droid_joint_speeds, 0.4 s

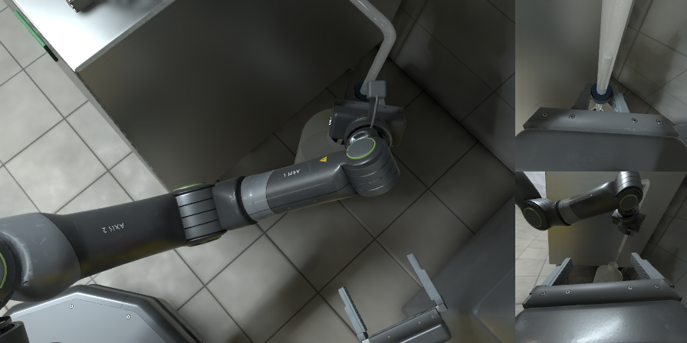R joints 43 -4 58 86 -85 78, 592 84 451, -11 99 -7, 93 13 34, 110. L joints 43 11 78 -39 -94 56, 682 387 465, 37 74 -57, 90 -45 0, 34. Torso joints 193. Camera 399 105 1232, 8 25 -96, 95 -31 0

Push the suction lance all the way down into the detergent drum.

[0.00, 0.00, 0.00, 0.00, 0.00, 0.00, 0.00, -0.21, -0.11, -0.43, -0.12, 0.48, 0.42, 0.74, 0.000]
